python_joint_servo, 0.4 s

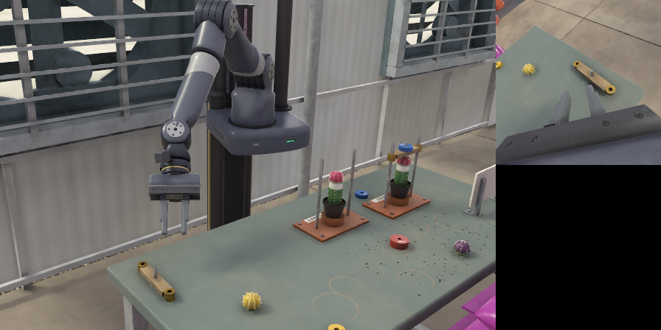R joints 41 63 68 73 18 91, 628 -402 93, 69 -20 -70, -28 -96 0, 30. Torso joints 528. Camera 1603 -618 646, -86 34 -38, 36 93 3
arm.servo_j([0.712, 1.108, 1.181, 1.267, 0.316, 1.586])
arm.gripper.move(0.030)
torso.move(0.528)

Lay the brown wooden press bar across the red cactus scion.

arm.servo_j([0.728, 1.235, 0.961, 1.007, 0.326, 1.875])
